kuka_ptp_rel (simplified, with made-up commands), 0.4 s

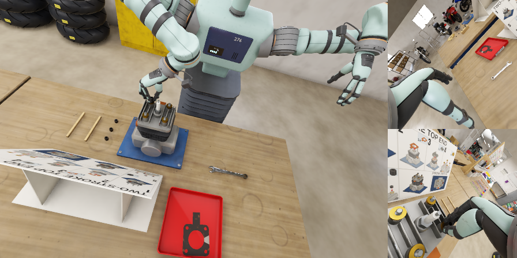R joints 126 64 -110 120 -129 117 -73, 454 -232 226, 0 2 -100, 30 -95 -2, 5, tips 11 28 105, 20 44 106, 6 47 106. L joints 135 112 -88 127 -111 100 -167, 391 330 396, 0 0 -100, -100 0 0, 81, tips 13 10 103, 18 -89 104, 3 -90 105. Torso joints 212. Base. Camera 871 -114 665, -60 8 -79, -14 97 20

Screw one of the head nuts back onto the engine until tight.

R: PTP_REL {A1 -6.21, A2 -4.44, A3 4.09, A4 -17.88, A5 13.30, A6 14.85, A7 23.92}
R: GRIP(0.0)
L: PTP_REL {A1 0.02, A2 0.13, A3 0.02, A4 0.05, A5 0.02, A6 0.02, A7 -0.08}
